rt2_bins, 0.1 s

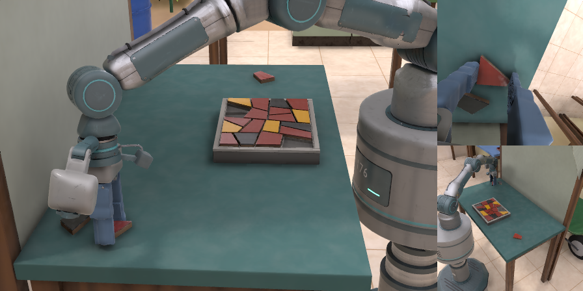R 786 157 20, 6 17 -98, 41 90 18, 57. Base. Camera 870 1006 604, -29 -85 -45, -94 33 -2

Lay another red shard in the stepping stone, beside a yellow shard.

0 128 127 133 127 127 130 105 128 128 128
